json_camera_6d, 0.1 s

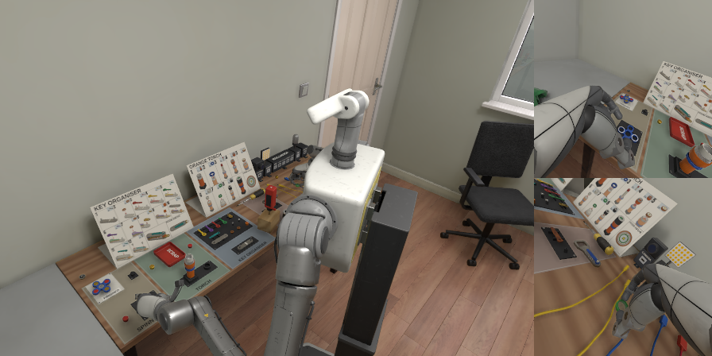R 172 41 2039, -9 85 51, -95 -23 21, 10, tips 17 32 122, 18 69 123, 7 48 70, -11 45 62. L -367 396 1214, -2 14 99, 100 5 1, 24, tips 15 -23 122, 17 -79 124, 7 -47 80, -11 -43 71. Base. Camera 1152, 5 -84 -53
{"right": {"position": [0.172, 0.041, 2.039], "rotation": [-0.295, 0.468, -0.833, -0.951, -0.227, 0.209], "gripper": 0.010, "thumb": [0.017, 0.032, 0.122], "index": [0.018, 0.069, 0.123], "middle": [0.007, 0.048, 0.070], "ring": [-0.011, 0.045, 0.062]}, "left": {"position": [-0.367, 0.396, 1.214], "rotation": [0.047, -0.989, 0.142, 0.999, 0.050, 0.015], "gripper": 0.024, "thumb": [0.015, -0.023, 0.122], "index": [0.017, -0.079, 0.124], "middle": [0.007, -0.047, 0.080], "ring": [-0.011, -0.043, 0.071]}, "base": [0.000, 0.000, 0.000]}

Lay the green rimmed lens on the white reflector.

{"right": {"position": [0.147, 0.044, 2.010], "rotation": [-0.231, 0.422, -0.876, -0.967, -0.196, 0.161], "gripper": 0.000, "thumb": [0.017, 0.036, 0.121], "index": [0.018, 0.066, 0.122], "middle": [0.007, 0.048, 0.070], "ring": [-0.011, 0.045, 0.063]}, "left": {"position": [-0.368, 0.396, 1.214], "rotation": [0.047, -0.989, 0.142, 0.999, 0.050, 0.015], "gripper": 0.024, "thumb": [0.015, -0.022, 0.122], "index": [0.017, -0.079, 0.124], "middle": [0.007, -0.047, 0.079], "ring": [-0.011, -0.044, 0.070]}, "base": [0.000, 0.000, 0.000]}
